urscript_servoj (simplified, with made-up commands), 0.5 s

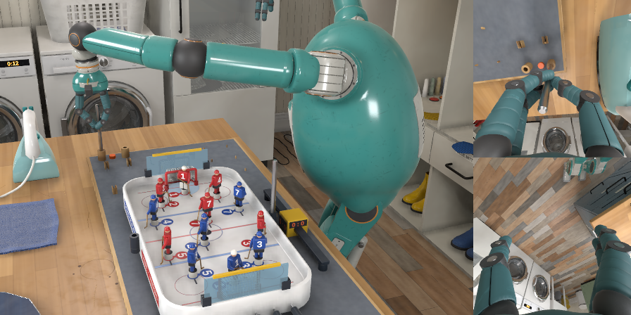R joints -22 124 71 108 -50 106 137, 310 -309 313, 1 0 -100, 0 100 0, 126, tips 0 -75 146, 12 74 147, -12 74 147. L joints 102 50 -82 40 -78 95 34, 623 329 119, -4 -2 -100, 92 39 -5, 0, tips 0 6 145, 12 -5 146, -12 -4 146. Torso joints 469. Base. Camera -131 1643 718, 24 -87 -43, -96 -27 1
right: servoj([-0.3821, 2.1557, 1.2399, 1.8844, -0.8772, 1.8562, 2.3940])
right: rq_move(0)
right: set_thumb([0.000, -0.075, 0.146])
right: set_index([0.012, 0.074, 0.147])
right: set_middle([-0.012, 0.074, 0.147])
left: servoj([1.7843, 0.8801, -1.4229, 0.6969, -1.3682, 1.6654, 0.5961])
left: rq_move(255)
left: set_thumb([0.000, 0.006, 0.145])
left: set_index([0.012, -0.005, 0.146])
left: set_middle([-0.012, -0.004, 0.146])
set_torso([0.469])
set_base([0.000, 0.000, 0.0000])

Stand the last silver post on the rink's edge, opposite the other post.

right: servoj([-0.3819, 2.1574, 1.2402, 1.8850, -0.8763, 1.8556, 2.3957])
left: servoj([1.8807, 0.9942, -1.4111, 0.7427, -1.3625, 1.7911, 0.5653])
left: set_thumb([0.000, 0.003, 0.144])
left: set_index([0.012, -0.002, 0.145])
left: set_middle([-0.012, -0.002, 0.145])
set_base([0.000, 0.000, 0.0001])
